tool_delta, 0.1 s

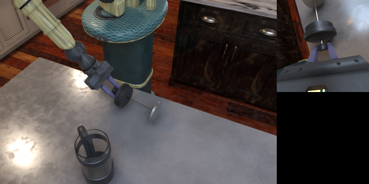R -99 693 686, 57 81 -10, -52 27 -81, 30. Camera 1658, 0 71 70, 100 1 0

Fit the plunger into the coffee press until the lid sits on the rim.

R501499497500499498470
